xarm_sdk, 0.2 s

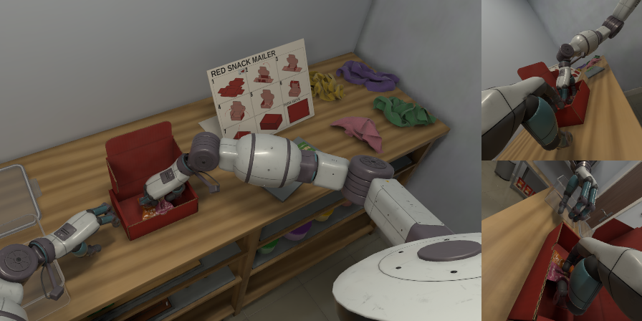R 795 50 26, 25 -1 -97, 15 99 3, 11, tips 25 36 133, 26 80 135, 9 54 92. L 724 242 86, 22 -45 -86, -38 77 -51, 57, tips 22 -19 153, 30 -97 154, 6 -97 154. Base. Camera 115 306 1034, 52 -41 -75, -53 -84 10
right.set_servo_cartesian([794.7, 49.9, 25.6, 178.3, 14.6, 170.9])
right.set_gripper_position(78)
right.move_thumb(24.7, 35.8, 133.0)
right.move_index(26.1, 80.1, 134.7)
right.move_middle(8.6, 54.1, 91.7)
left.set_servo_cartesian([723.7, 242.5, 86.0, -149.6, 0.0, -153.9])
left.set_gripper_position(410)
left.move_thumb(21.8, -18.8, 152.8)
left.move_index(29.9, -96.5, 154.5)
left.move_middle(5.6, -96.7, 154.4)
base.move(0.0, 0.0, 0.0)

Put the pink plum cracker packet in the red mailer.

right.set_servo_cartesian([794.9, 49.5, 25.8, 178.3, 14.7, 170.9])
right.set_gripper_position(79)
right.move_thumb(24.2, 34.4, 134.5)
right.move_index(25.7, 81.5, 136.2)
right.move_middle(8.7, 54.2, 90.9)
left.set_servo_cartesian([723.6, 242.4, 85.9, -149.6, 0.0, -153.9])
left.move_thumb(21.6, -18.8, 152.9)
left.move_index(30.3, -97.2, 154.3)
left.move_middle(5.6, -96.5, 154.3)
